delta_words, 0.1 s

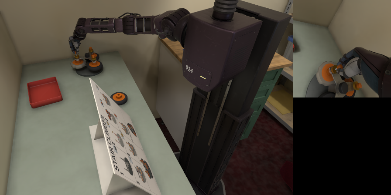R -395 615 1116, 0 100 0, -76 0 65, 6, tips 12 29 104, 20 47 106, 5 48 105, -8 34 49, -18 34 44. Base. Camera 746, 2 65 76, 100 -2 0

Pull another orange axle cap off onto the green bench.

R up 4 tipaway 0 close 6t502513496i498492498m499493497r500501499l500501499 B500500500
